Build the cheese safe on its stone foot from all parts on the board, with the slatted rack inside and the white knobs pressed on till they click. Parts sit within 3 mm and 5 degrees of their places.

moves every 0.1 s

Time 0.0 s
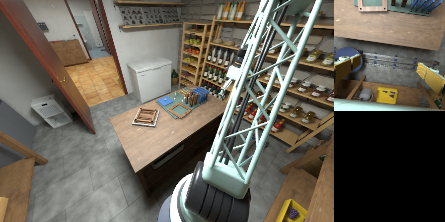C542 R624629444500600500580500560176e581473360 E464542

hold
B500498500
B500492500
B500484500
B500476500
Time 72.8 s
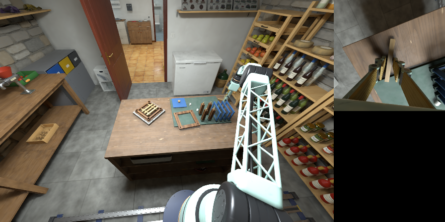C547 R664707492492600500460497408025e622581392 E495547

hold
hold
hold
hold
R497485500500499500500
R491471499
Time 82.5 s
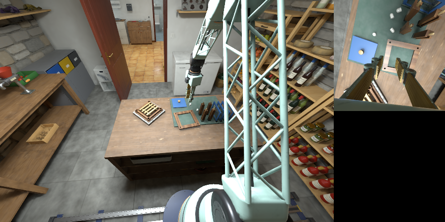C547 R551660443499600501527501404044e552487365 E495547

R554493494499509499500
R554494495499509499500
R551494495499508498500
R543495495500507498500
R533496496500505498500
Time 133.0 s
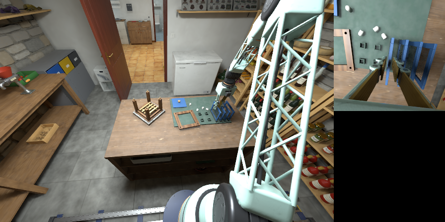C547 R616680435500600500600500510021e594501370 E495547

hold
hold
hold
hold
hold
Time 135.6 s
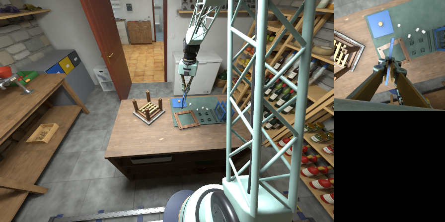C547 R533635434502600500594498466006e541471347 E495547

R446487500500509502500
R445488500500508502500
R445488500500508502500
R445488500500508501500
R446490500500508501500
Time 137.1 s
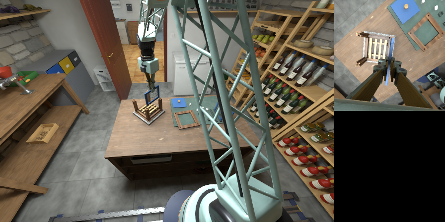C547 R469630433501600500577499436006e507477346 E495547

hold
R500501500
R500503500
R500505500
R500505500
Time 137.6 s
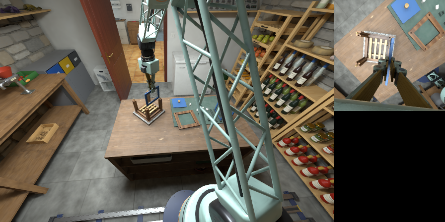C547 R469632433500600500577500436006e507478346 E495547

R501505500
R501505500
R500505500
R500505500
R500505500
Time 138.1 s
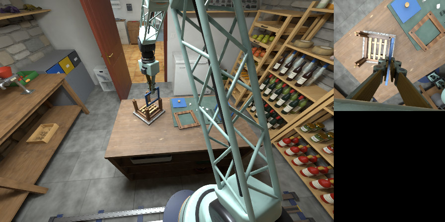C547 R469634433501600500577500436006e507479347 E495547

R500505500
R500505500
R500505500
R500505500
R500505500
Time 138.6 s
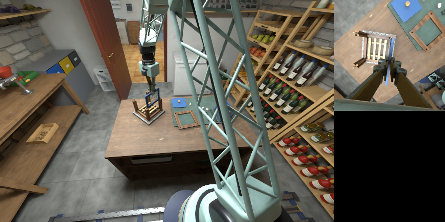C547 R469637433501600500577500436006e506480348 E495547

R500505500
R500505500
R500505500
R500505500
R500504500
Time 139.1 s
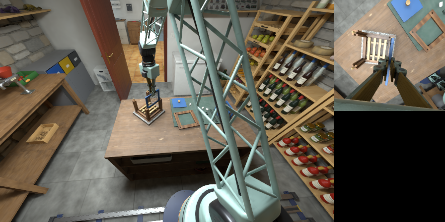C547 R469640433501600500577500436006e506481350 E495547

hold
hold
hold
R500512500
R500524500
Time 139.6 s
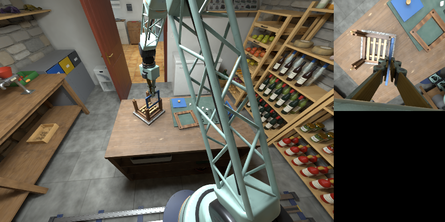C547 R469644433500600500577500436006e505482351 E495547

R500533500
R500533500
R500533500
R500533500
R500531500
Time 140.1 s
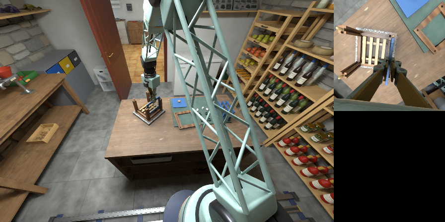C547 R469661433501600499577499436006e502491358 E495547

R500529499
R500522500
R500514500
R500505500
hold
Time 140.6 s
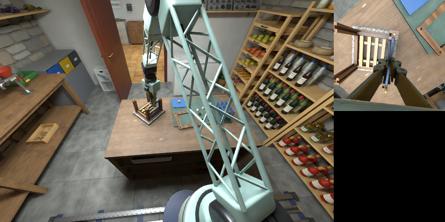C547 R469670433500600500577500436006e500496363 E495547

hold
R500501500500500500510
hold
hold
hold
hold
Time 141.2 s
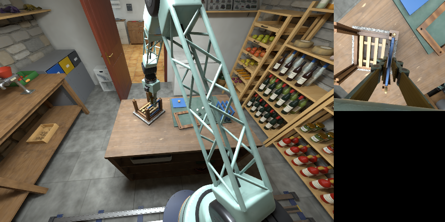C547 R469670433500600500577500436016e500496363 E495547

hold
hold
R500484500
R503468500500499500505
R515459499500497500500
R530465500500496500500
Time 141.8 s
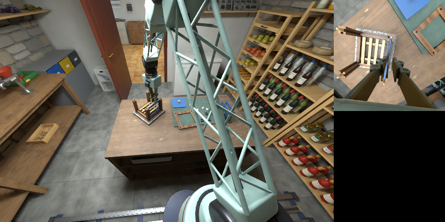C547 R473657433500600501578500438021e504489358 E495547

R544477502499494500500
R553486501499492500500
R557495501499492500500
R557499501499492499500
R556501500499492499500
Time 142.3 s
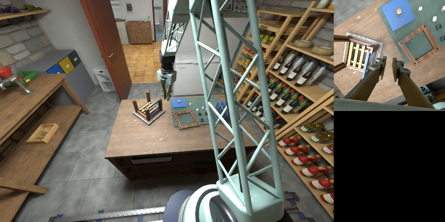C547 R501652434499600500586501450021e521482356 E495547

R556503501500492499500
R557503500500492498500
R556504501500492498500
R556507501499492498500
R557507501500493498500
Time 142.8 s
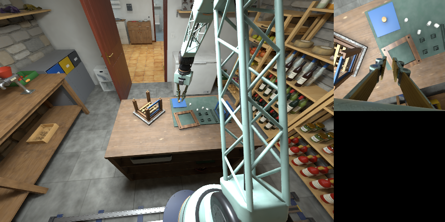C547 R528654434499600500592501462021e538480358 E495547

R556507501500493498500
R555507500500492498500
R556508501500492499500
R556507501500492499500
R556507501500492498500
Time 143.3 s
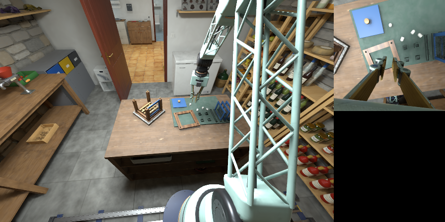C547 R561658435498600500597501477021e556482360 E495547

R555508501500492498500
R556508501500492498500
R556508501500492498500
R555508501501493498500
R556508501501493498500
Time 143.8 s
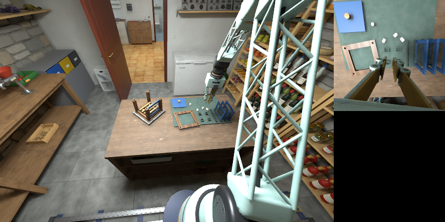C547 R591662436499600500600501492021e574486362 E495547

R556508501500492498500
R556508501500492499500
R556508501500492499500
R554507500501493498500
R545507501501494498500
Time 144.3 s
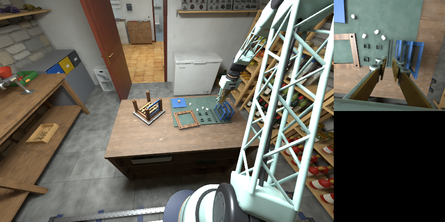C547 R620666436498600500600502506021e593493363 E495547

R534504500501495498500
R518502501
R505501500
R499500500500500498500
hold
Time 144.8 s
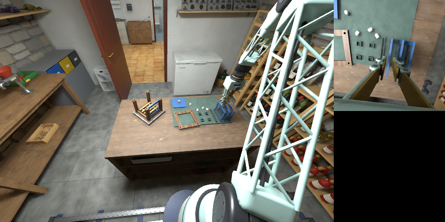C547 R627667436500600500600500510021e598495363 E495547

R499503500
R499516501
R499529501
R500533501
R500526499
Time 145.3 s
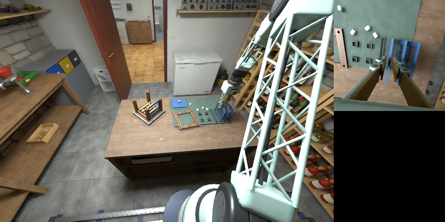C547 R627678436500600499600500510021e599501368 E495547

R500513499
hold
hold
R500500500500500500479
hold
